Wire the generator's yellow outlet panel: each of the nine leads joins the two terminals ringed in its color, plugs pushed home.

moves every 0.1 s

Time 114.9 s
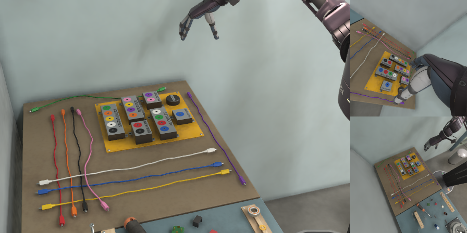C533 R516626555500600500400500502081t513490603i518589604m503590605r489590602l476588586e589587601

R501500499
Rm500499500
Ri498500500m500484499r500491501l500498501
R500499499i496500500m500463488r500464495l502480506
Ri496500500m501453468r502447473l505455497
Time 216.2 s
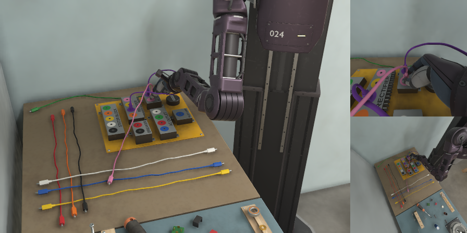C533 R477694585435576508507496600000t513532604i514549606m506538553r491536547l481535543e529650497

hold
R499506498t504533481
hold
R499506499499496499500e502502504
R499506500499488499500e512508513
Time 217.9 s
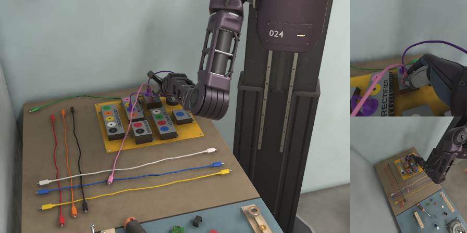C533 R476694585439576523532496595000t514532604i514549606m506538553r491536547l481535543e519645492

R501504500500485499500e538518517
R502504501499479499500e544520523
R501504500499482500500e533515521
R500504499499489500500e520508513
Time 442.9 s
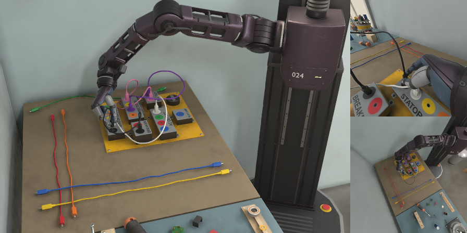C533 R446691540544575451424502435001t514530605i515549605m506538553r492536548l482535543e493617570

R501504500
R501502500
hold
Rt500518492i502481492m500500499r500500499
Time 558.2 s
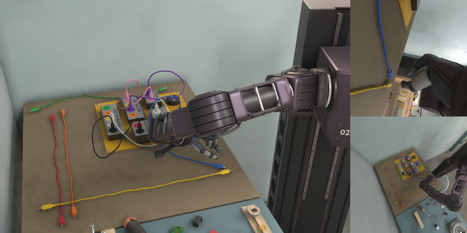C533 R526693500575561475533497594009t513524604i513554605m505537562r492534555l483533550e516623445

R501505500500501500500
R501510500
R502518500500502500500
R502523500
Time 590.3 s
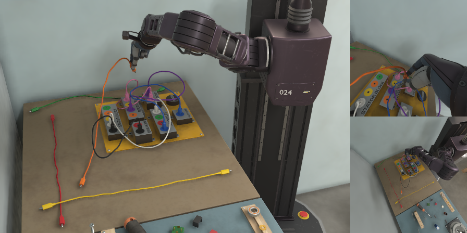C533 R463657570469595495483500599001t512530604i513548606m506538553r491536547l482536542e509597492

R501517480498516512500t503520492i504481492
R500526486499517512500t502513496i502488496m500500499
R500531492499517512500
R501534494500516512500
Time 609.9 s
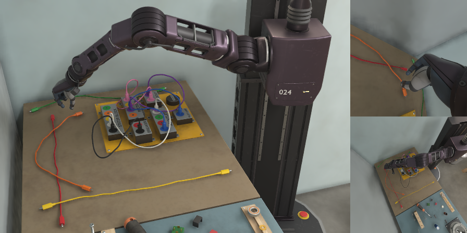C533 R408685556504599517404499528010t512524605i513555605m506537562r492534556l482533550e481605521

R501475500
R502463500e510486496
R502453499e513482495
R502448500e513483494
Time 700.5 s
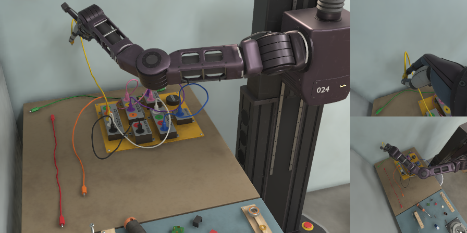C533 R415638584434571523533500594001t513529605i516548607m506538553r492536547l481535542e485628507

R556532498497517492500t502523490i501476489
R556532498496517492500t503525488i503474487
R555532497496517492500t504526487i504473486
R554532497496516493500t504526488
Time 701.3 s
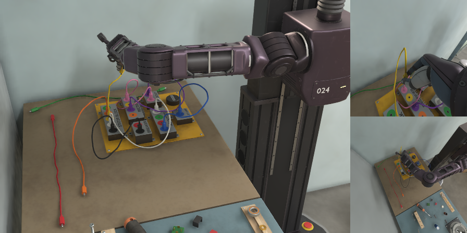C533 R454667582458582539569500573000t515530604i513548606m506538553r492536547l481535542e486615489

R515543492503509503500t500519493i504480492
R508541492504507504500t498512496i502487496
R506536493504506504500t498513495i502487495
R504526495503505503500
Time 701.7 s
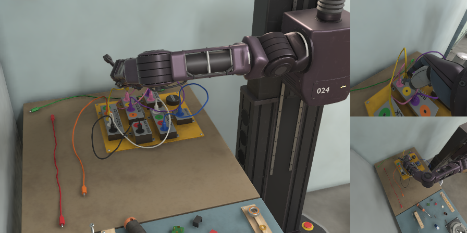C533 R457682580458578547575500566001t513530604i513549607m506538553r492536547l481535542e486619489

R503516496502503502500i503486495
R502507498
hold
hold
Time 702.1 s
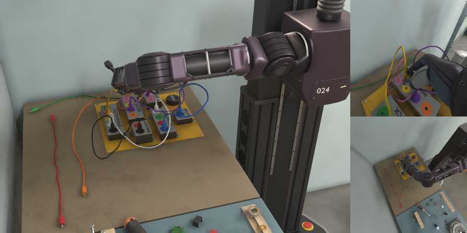C533 R457685580459577549576500565001t512530604i515549607m506538553r492536547l481535542e486621490

hold
Rt502512496
hold
R502498499
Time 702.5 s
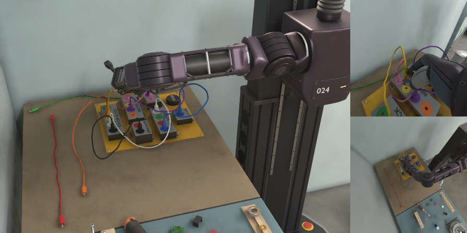C533 R457685580459577549576500565001t512530604i515549607m506538553r492536547l481535542e486621490

hold
hold
hold
Rt503513496
hold
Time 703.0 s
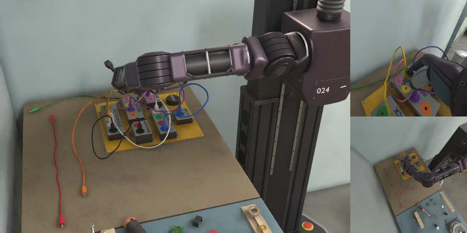C533 R457685579459577549576500565001t512530604i515549607m506538553r492536547l481535542e486621490

hold
hold
hold
hold
hold
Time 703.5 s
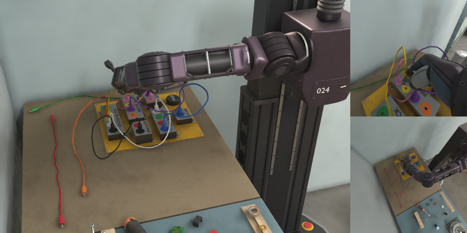C533 R457685579459577549576500565001t513530604i515549607m506538553r492536547l481535542e486621490

R501501500t502512496i500486495
R501503500498500500500t502510497i500488496
R501507500497500501500t502509497i501489496
R501508500496500501500i502490497m500500501r500500501l501500501
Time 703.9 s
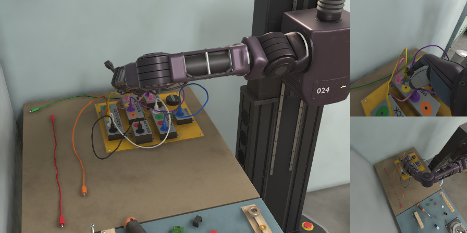C533 R457686580458578547576501565001t515529605i513549606m506538553r492536547l481535542e486622490

R501508500t500508497i501491497
R501506500498500500500m500499502r500500502l500500502
Rt499508498l500499501
R502501499499500500500i501492498l500499501
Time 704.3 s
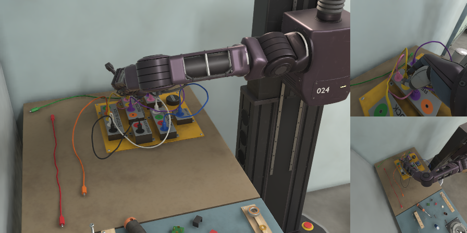C533 R457689580458579545576504565001t515529604i513549606m506537554r492536548l482535544e486623491

Rm500500501r500499501
Rt499508498
hold
R501500499501500499500t499511496i502487496
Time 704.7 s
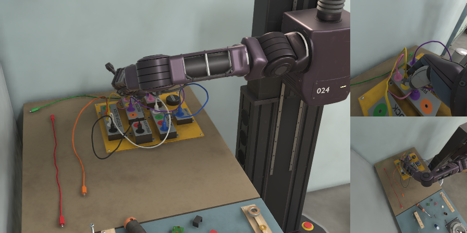C533 R457689579458579544576504565001t514529605i513549607m506537555r492535549l482534544e486623491

R501502499503500497500t499512496m500500499r500501499
R501505499503500496500m500501498l500501499
R501508499503500497500i503486495r500501498
R501509499i502486495l500501499
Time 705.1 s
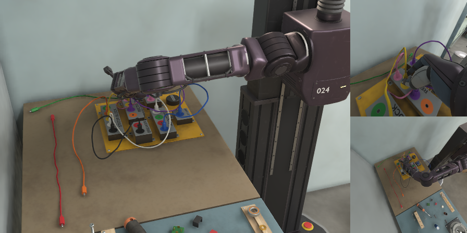C533 R457691579462579547576498565001t513530605i513549607m506538554r492536548l481535544e486625492

R501508499i502485495m500500499
R501506499
R501505499
Rt501513496i503484494
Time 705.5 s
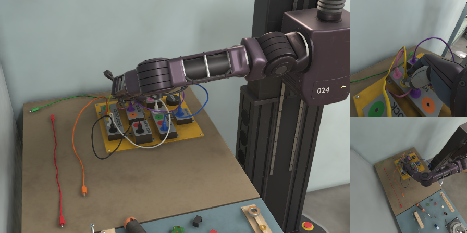C533 R457694579462579548576498565001t513529605i513549607m506538553r492536547l481535543e486626492

Rt501515495i504482493
R501503500t501517494i504480492
Rt500520492i499478490
Rt501522491i496478489
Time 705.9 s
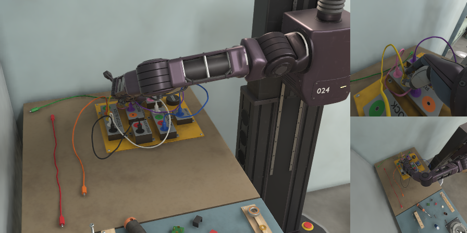C533 R457694579462579548576498565001t513529605i518547607m506538553r492536547l481535543e486627493

Rt503524490i503474487
hold
hold
R501503499
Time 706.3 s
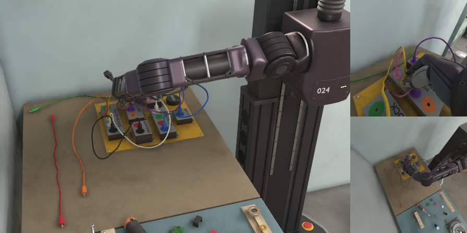C533 R457694579462579548576498565001t512529605i514547606m506538553r492536547l481535543e486627493

R502502500
R503501500
R503499501
R503498501
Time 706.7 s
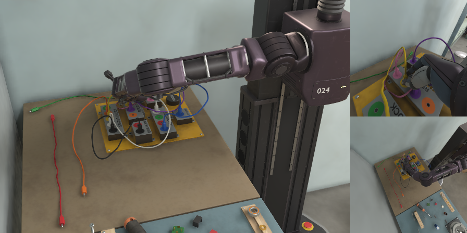C533 R457694579462579548576498565001t512529605i514547606m506538553r492536547l481535543e486627493

R503498501
hold
Rt503524490i504476488
R502499500t502517494i503482493l500500499
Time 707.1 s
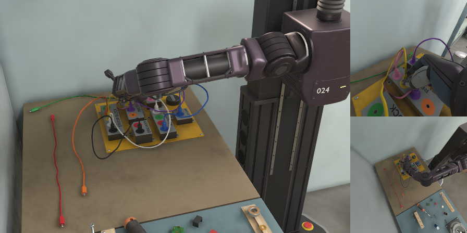C533 R458693580462579547576498565001t512529605i514547606m506538553r492536547l481535543e486626492

Rt502512496i502487495
hold
Rt501514495i503484494
R500500499t501518493i503481492
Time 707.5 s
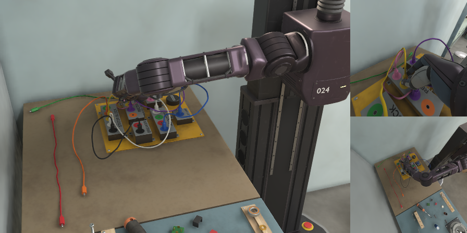C533 R458693580462579548576498565002t513528605i514547606m506538553r492536547l481535542e486626492

R500501498t501519493
R500503498i502480492
R500505498
R501506499t502522491i503477489
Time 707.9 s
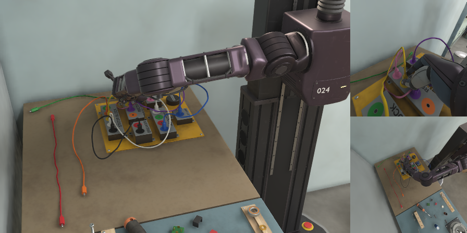C533 R457694580462579548576498565001t513529605i515547607m506538553r492536547l481535542e486627493

R501507499t503525490i504474487
Rt503528487i505471484
Rt503532485i506468482
Rt503534482i507466479
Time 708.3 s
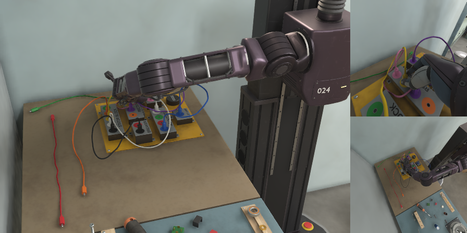C533 R457695580461579548576498565001t514529605i514546606m506538553r492536547l481535542e486627493

Rt504536480i508465477
hold
R501505500499497500500t503535481i508464477
R501505500499492500500
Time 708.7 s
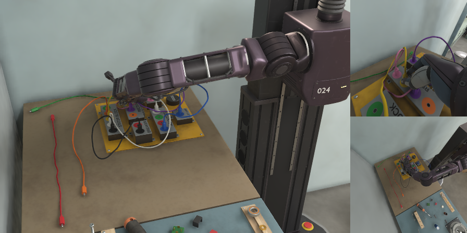C533 R457695580461579547575498566000t515530605i514547606m506538553r492536547l481535542e486627493

R502506500500487500500
R501507500500484499500
R501507499
R499506498499501500500
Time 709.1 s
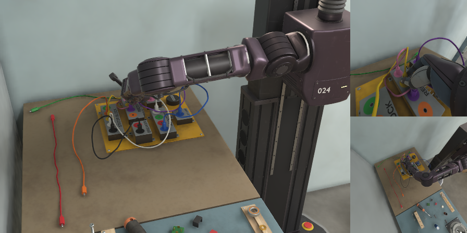C533 R458695580454579541564497577000t517530605i513547606m506538553r492536547l481535542e486626492

R499506497499512500500
R498506497499516500500
R498506497499517500500
R498506498499518500500
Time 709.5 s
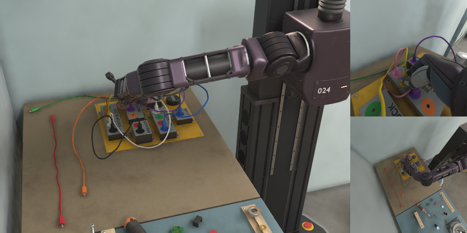C533 R458695580462579548576498564000t517531604i513547606m506538553r492536547l481535542e486628493

R497506497499518500500
R497506497499518500500
hold
R499506499499499500500
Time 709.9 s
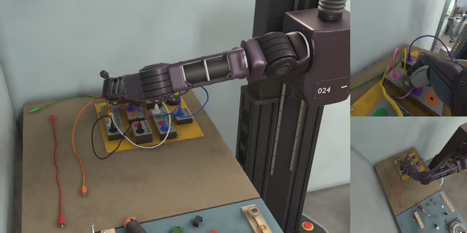C533 R457695579473579555588498547000t517531604i513548607m506538553r492536547l481535542e486632497

R501506500499487500500
R501506500499482500500
R501506499499483500500
hold
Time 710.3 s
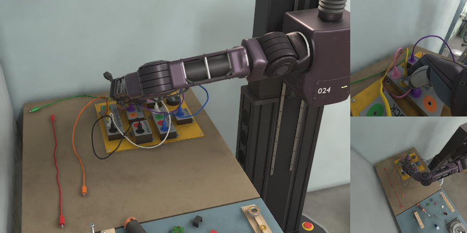C533 R458695580463579549578498562000t518531604i513548607m506538553r492536547l481535542e486629494

R499506499
hold
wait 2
R499504499499499500500t499530484i508465480
R498503499t498526488i506469484
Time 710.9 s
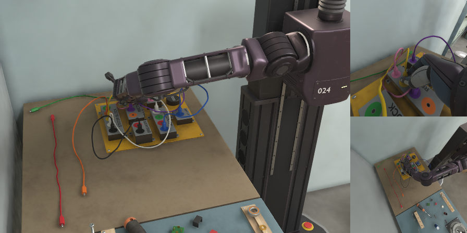C533 R458695580462579548576498565000t519531604i513548607m506538553r492536547l481535542e486628493

R498501499t497523490i505472487
R498500499t497521491i505474488
R498499499t497519492i505475489
R499498498t497518493i504476490
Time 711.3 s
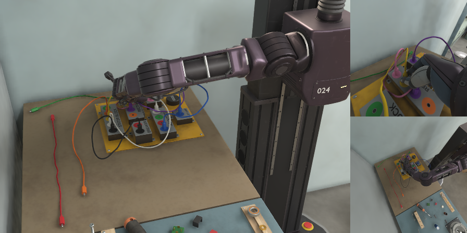C533 R458695580462579547576498565000t517531605i513549607m506538553r492536547l481535542e486628493

Rt497517494i504477491
Rt498517494i504478492
hold
R500500499
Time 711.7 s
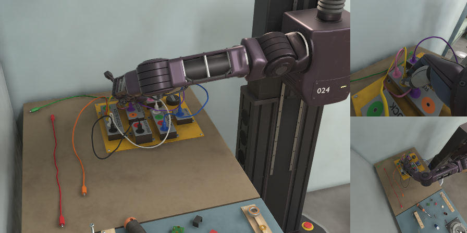C533 R457694579462579547576498565001t515528605i513547606m506538553r492536547l481535542e486627493

hold
hold
R500502499500494500500t500522491i504477490l501500501
R501504500500488500500t502532484i507468482m500500501
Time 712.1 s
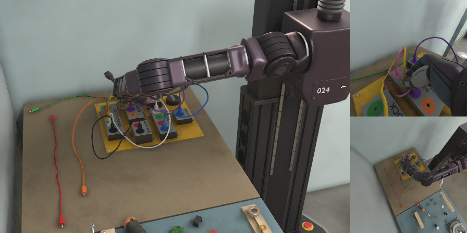C533 R457695579460579546573498568001t515528605i514546606m506538553r492536547l482535543e486627493

R501505500500485500500t503538479i508463476
R501506500500486500500i508463476
R500506499499496500500m500500499
R499506498499508500500
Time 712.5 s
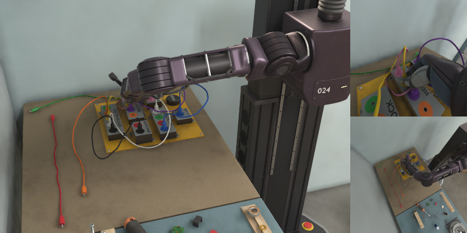C533 R457695580455579541565498576000t515529605i514547606m506538553r492536547l482535543e486626492

R498506497499515500500
R498506497500517500500
R499506498499518500500
R498505498499518500500
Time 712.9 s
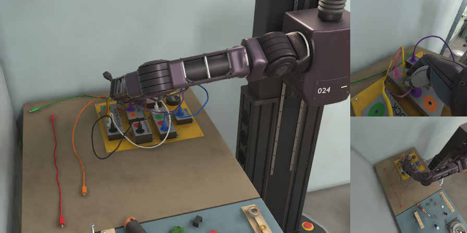C533 R457695580465579551581498559000t515530605i514547606m506538553r492536547l482535543e486628494

R498505498499518500500
R498506498499516500500
R500506498499504500500
R501506499499491500500
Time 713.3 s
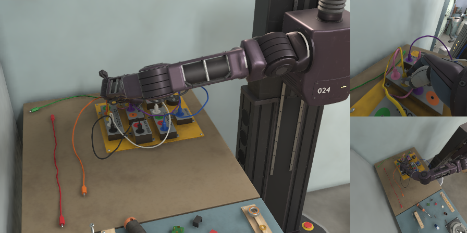C533 R457695580472579555587498549000t515530605i514547606m506538552r492536547l482535543e486632497

R502506499499483500500
R501506499499482500500
R501506499499487500500
hold
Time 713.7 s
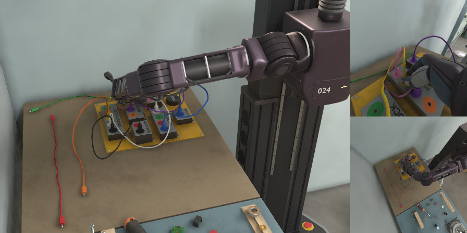C533 R457695580462579548576498564000t516530605i513547606m506538552r492536547l482535543e486628493

hold
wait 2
R500505498499494500500
R500505498500488499500
R500505498500484499500
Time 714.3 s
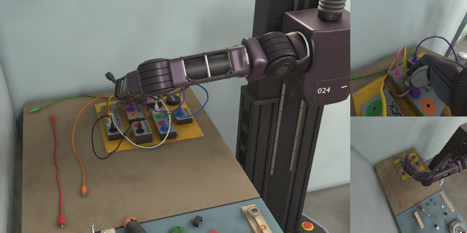C533 R457695580459579545572497570000t516530605i513547607m506538552r492536547l482535543e486627493

R500505499499486500500
R500505498499496500500
R499504498499508500500
R498504497499515500500
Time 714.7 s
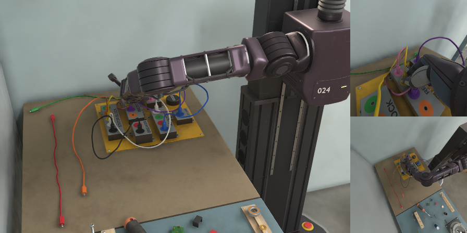C533 R457695579456579543567497574000t516530605i513548607m506538552r492536547l482535543e486626492

R498504497499517501500
R498504497500518501500
R498504498500518500500
R497504498499518500500
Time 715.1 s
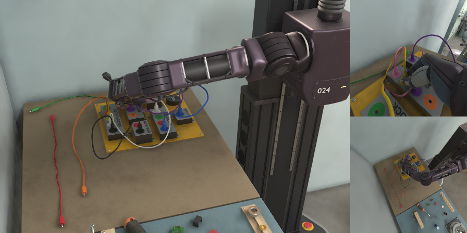C533 R457696579467579552582497557000t515531605i513548607m506538552r492536547l482535543e486630495

R497504498499515500500
R499504498499504500500
R500504499499491500500
R501504499499483501500
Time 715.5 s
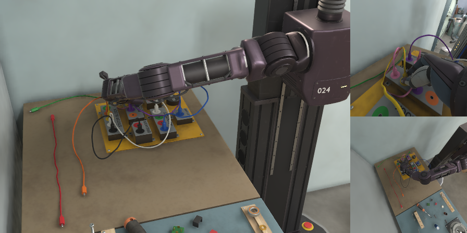C533 R457696579471579554586497551000t515531605i513548607m506538552r492536547l482535543e486631496

R501504499500482500500
R501503499500487500500
hold
hold
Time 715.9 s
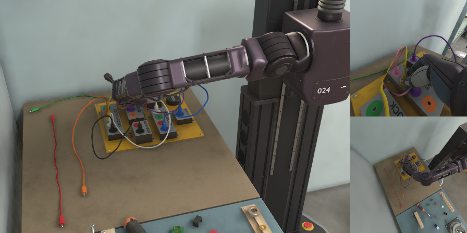C533 R457696579462579548576497565000t516531605i513548607m506538552r492536547l482535543e486628493

hold
hold
R500504499499494500500
R500505499499488500500
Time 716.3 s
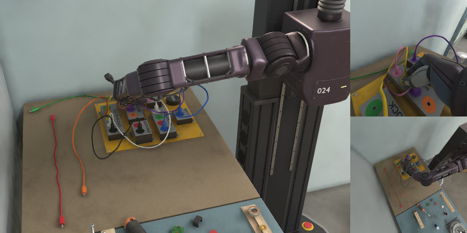C533 R457696579461579547575497566000t516531605i513548607m506538552r492536547l482535543e486628493

R500506499499484500500
R499506500499485500500
R499506499499496500500
R498506498500508500500
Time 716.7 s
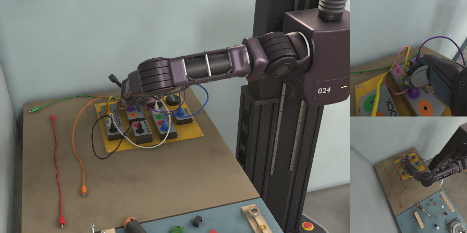C533 R457696579455579542565497576000t517530605i513548607m506538552r492536547l482535543e486626492

R497506498499515501500
R497506498499517501500
R496507498499517500500
R497507498499518500500
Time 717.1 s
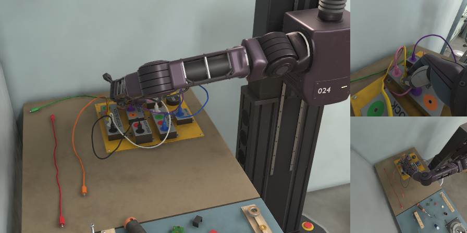C533 R457696579464579550579497562000t515531605i513548607m506538552r492536547l482535543e486629494

R497507498499518500500
R498507499499516500500
R499508499499504500500
R500508500499491500500
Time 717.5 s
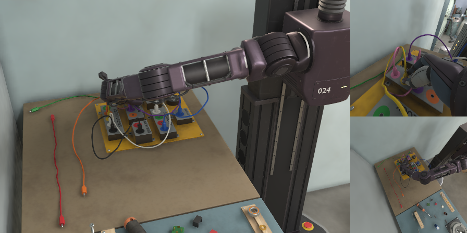C533 R457696579473579556588497547000t513531605i514549607m506538552r492536547l482535543e486633497

R501508500499483500500
R502508500498482500500
R501508500498487500500
hold
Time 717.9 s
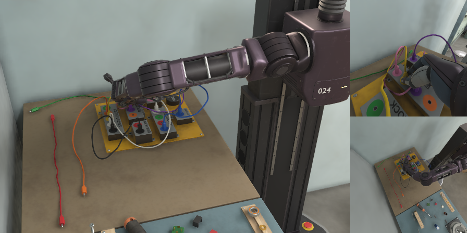C533 R457696579462579549577498564000t515531605i513549607m506538552r492536547l482535543e486629494

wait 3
R499506499t502532483i508464479m500500501
R499505499t500518492i504479490m500499504r500500502l501498502
R499504500t497500499i500498498m500501506r500497505l501498505
R499503499t497493500i499506499m500499508r500499504l500498506
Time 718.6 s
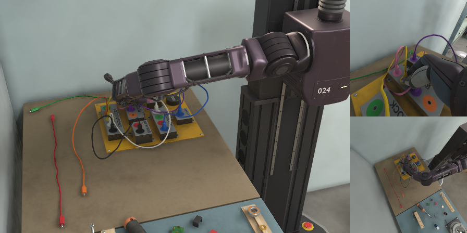C533 R457696579462579548576498565001t515530605i513549606m506537556r492535550l483533545e486628493

R500501499t497493500i500506499
R500498499t498494500i500505499r500500502l500500502
R502492499t499498500i500503499l500500501
R504488497i500501500r500500502
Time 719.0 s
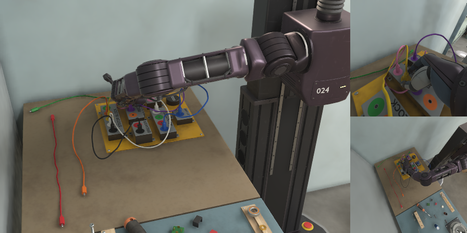C533 R456697579462579547576498565009t512524605i513555605m506537562r492534553l482533549e486628493

R505485496t500501500i500499500r500500502
R505481495
R505474495
R505467495
